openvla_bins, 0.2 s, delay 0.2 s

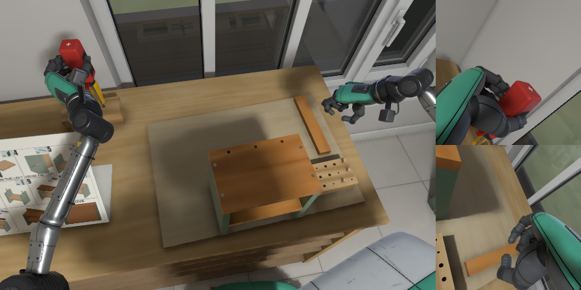R 340 -79 849, -1 51 86, -83 -48 28, 10, tips 17 29 106, 18 65 108, 7 43 74, -10 41 66, -21 39 59. L -345 -202 720, 5 -73 68, 99 12 6, 36, tips 24 -20 125, 20 -72 126, 4 -70 126, -14 -67 122, -27 -64 109. Base. Camera 880, 1 -50 -87

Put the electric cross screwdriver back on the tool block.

128 128 128 128 128 128 26 128 128 128 128 128 128 128 128 128 128 128 128 128 128 128 99 127 149 129 112 102 57 128 128 128 128 128 128 128 128 128 128 128 128 128 128 128 128 128 128
